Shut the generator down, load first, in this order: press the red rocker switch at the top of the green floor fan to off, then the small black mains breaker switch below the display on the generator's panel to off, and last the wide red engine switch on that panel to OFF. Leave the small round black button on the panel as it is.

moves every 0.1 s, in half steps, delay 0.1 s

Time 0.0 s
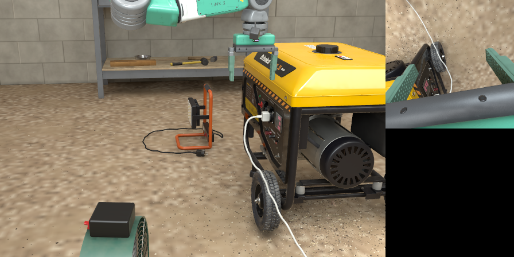C519 R544569560500600500401500489110e461515538

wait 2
R503498503501496498500
R509498510503490495500e500506506
R512496516504484493500e499510513
R518494522506478490500e498514517
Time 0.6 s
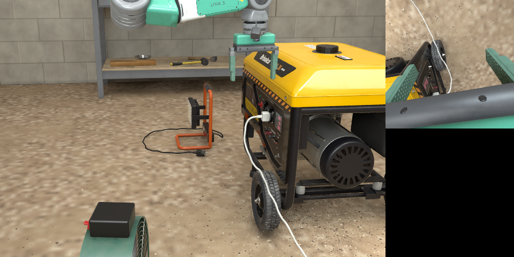C519 R546568561502600501401502484110e461515538

R521492526507472488500e497518519
R526492529508466484500e496522524
R529490532509462479500e493524529
R531486533507458478500e492526533
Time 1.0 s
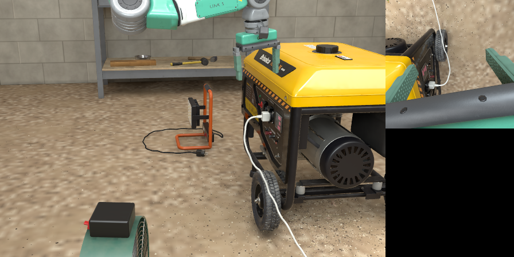C519 R550567567511599508408513464110e460518542

R533484533506454474500e491528539
R532482531503450470500e488530542
R532482527500448467500e484532545
R529484524495448464500e481534548
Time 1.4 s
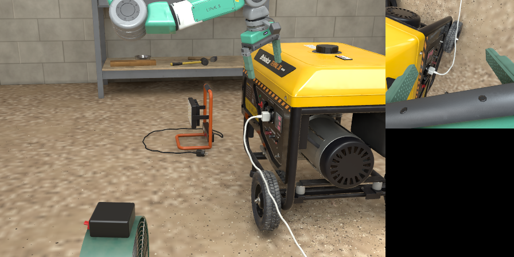C519 R557563573525595518429531437110e458524550

R527484518492446461500e478534553
R522486507486448460500e474532554
R519490493482450459500e471530557
R513494476476454461500e469528557
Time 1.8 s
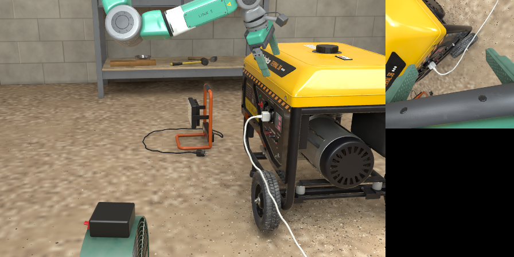C519 R562560576542587524468540414110e454531560

R504500450469460460500e465528556
R491510416463468466500e462526553
R471522375458478471500e459522549
R446536334454490481500e458518546
